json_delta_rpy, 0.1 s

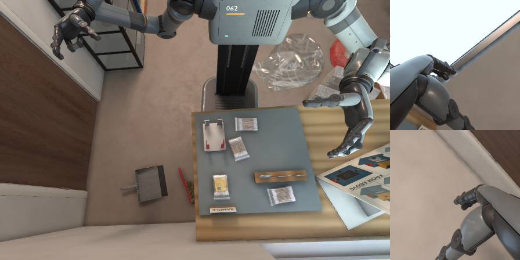R 300 -524 342, 82 56 -6, 57 -82 7, 96, tips 17 -13 122, 29 106 124, 6 107 125, -13 40 70. L 536 132 364, 43 -90 1, -90 -43 -2, 96, tips 17 13 122, 29 -106 123, 6 -107 125, -18 -107 121. Base. Camera 713 -107 786, -34 -9 -94, -8 99 -7

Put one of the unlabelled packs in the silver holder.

{"right": {"position": {"x": 3.6, "y": 7.3, "z": -2.6}, "rotation": {"roll": -0.1, "pitch": 0.2, "yaw": 0.5}, "grip": 0.99, "thumb": {"thumb_x": 0.0, "thumb_y": 3.8, "thumb_z": 0.9}, "index": {"index_x": -0.5, "index_y": -4.0, "index_z": 0.5}, "middle": {"middle_x": 0.0, "middle_y": -4.5, "middle_z": 0.0}}, "left": {"position": {"x": 1.5, "y": 0.4, "z": -2.1}, "rotation": {"roll": 0.2, "pitch": 0.1, "yaw": 0.0}, "grip": 0.98, "thumb": {"thumb_x": 0.0, "thumb_y": -4.0, "thumb_z": 1.0}, "index": {"index_x": -0.5, "index_y": 4.0, "index_z": 0.5}, "middle": {"middle_x": 0.0, "middle_y": 4.5, "middle_z": 0.0}, "ring": {"ring_x": 0.5, "ring_y": 4.5, "ring_z": 0.0}}}
